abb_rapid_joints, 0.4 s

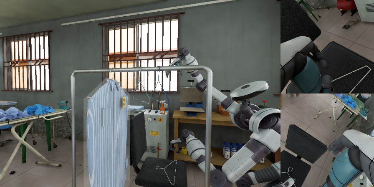R joints 169 31 -71 64 87 -115 34, 744 -215 1382, -13 1 -99, 99 0 -13, 119, tips 21 -14 152, 30 130 154, 6 130 155. L joints 79 9 -56 105 10 -86 39, 733 -170 605, 10 0 -99, -93 36 -9, 10, tips 24 -37 133, 26 -80 135, 9 -55 93. Torso joints 198. Camera 710 1269 1247, 25 -97 -4, -97 -25 1
T_ROB_R: MoveAbsJ [169.5,31.1,-70.7,64.2,87.1,-115.1,34.1], vmax, fine, tool0;
T_ROB_R: g_MoveTo 119.0;
T_ROB_R: Set_thumb [21.3,-13.6,151.9];
T_ROB_R: Set_index [30.0,129.6,153.6];
T_ROB_R: Set_middle [5.7,130.2,154.5];
T_ROB_L: MoveAbsJ [79.2,9.3,-55.6,105.4,10.5,-86.1,39.3], vmax, fine, tool0;
T_ROB_L: g_MoveTo 9.6;
T_ROB_L: Set_thumb [24.0,-37.1,133.2];
T_ROB_L: Set_index [26.1,-79.6,135.0];
T_ROB_L: Set_middle [8.7,-54.6,92.8];
Set_torso [197.6];

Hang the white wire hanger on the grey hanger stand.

T_ROB_R: MoveAbsJ [169.5,31.1,-70.7,64.1,87.1,-115.1,34.0], vmax, fine, tool0;
T_ROB_L: MoveAbsJ [78.0,6.7,-55.6,94.6,11.8,-79.4,37.7], vmax, fine, tool0;
T_ROB_L: g_MoveTo 9.1;
T_ROB_L: Set_thumb [23.7,-36.9,133.1];
T_ROB_L: Set_index [25.9,-78.9,134.8];
T_ROB_L: Set_middle [8.7,-54.7,93.0];
